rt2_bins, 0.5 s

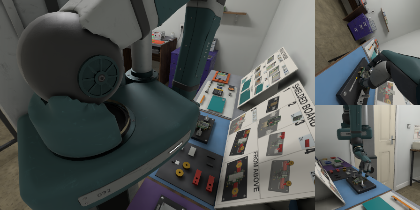R -16 425 35, 22 32 -92, -53 83 16, 19, tips 15 23 124, 15 69 125, 6 45 63. Base. Camera 270 -36 483, -63 51 -58, 61 79 4

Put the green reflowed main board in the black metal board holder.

0 128 128 128 128 128 128 180 129 116 129 127 142 129 128 128 129 128 128 128
